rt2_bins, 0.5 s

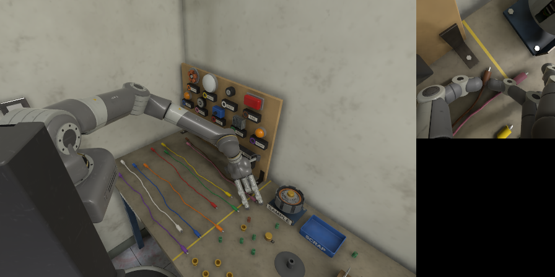R 345 -574 9, -12 -41 -90, -99 6 11, 9, tips 0 -18 157, 30 109 168, 0 14 158, -30 113 166. Base. Camera -367 -329 798, 82 -6 -58, -7 -100 0

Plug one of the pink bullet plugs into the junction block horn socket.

0 118 120 129 128 129 127 255 128 130 128 128 129 127 128 126 128 128 129 128 128 128 128
